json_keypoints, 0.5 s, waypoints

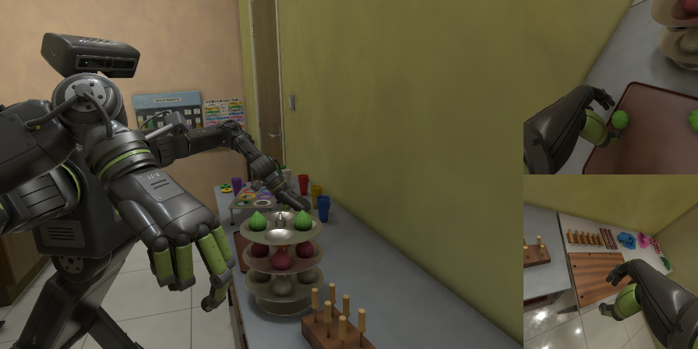R 422 -363 271, 0 1 -100, 94 -34 0, 43, tips 15 17 125, 24 76 125, 6 76 125, -10 40 66, -22 39 59. L 453 254 51, 0 0 -100, -99 17 0, 50, tips 15 -14 124, 24 -80 126, 7 -80 126, -10 -40 66, -22 -39 60. Base. Camera 582 -655 479, -24 94 -25, 97 23 -7
{"right": {"points": [421.5, -363.6, 391.0, 391.7, -351.7, 271.1, 451.3, -373.5, 270.9], "thumb": [14.6, 17.3, 124.6], "index": [23.8, 75.8, 125.0], "middle": [6.2, 75.7, 125.3], "ring": [-9.5, 40.2, 65.9], "little": [-21.5, 39.1, 59.5]}, "left": {"points": [452.6, 253.6, 171.2, 418.0, 259.8, 51.2, 487.2, 247.9, 51.2], "thumb": [14.9, -14.4, 124.2], "index": [24.0, -79.6, 125.6], "middle": [6.5, -79.7, 125.6], "ring": [-9.6, -40.2, 65.8], "little": [-21.6, -39.1, 59.5]}, "base": [0.0, 0.0, 0.000]}

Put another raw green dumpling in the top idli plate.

{"right": {"points": [421.1, -363.5, 391.5, 391.4, -351.7, 271.5, 451.1, -373.5, 271.5], "thumb": [14.7, 18.0, 124.7], "index": [23.8, 75.9, 125.0], "middle": [6.1, 75.2, 125.2], "little": [-21.2, 39.2, 58.9]}, "left": {"points": [452.1, 253.5, 151.7, 417.7, 259.6, 31.7, 487.0, 247.6, 31.8], "thumb": [15.1, -14.2, 124.2], "index": [24.0, -79.7, 125.6], "little": [-21.4, -39.2, 59.6]}, "base": [-0.1, 0.1, 0.000]}
